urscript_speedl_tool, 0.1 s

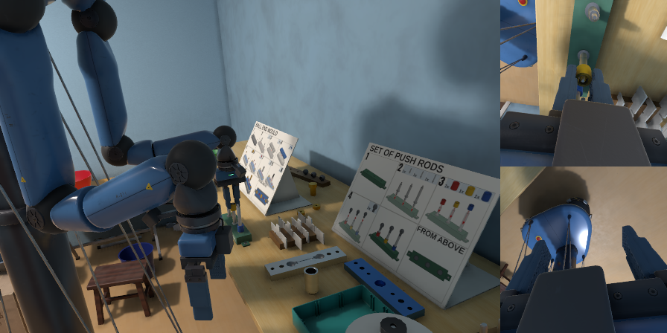R -104 377 509, 0 100 0, -13 0 -99, 94. L -105 472 1086, 0 100 0, 94 0 33, 20. Base. Camera 573, -3 31 95, 100 10 0

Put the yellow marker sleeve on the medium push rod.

speedl(in_tool([0.000, 0.000, 0.000, 0.00, 0.00, 0.00]), a=5) # right
rq_move(0) # right
speedl(in_tool([0.000, -0.001, 0.116, 0.00, 0.00, 0.00]), a=5) # left
rq_move(254) # left
set_base([0.000, 0.000, 0.00])
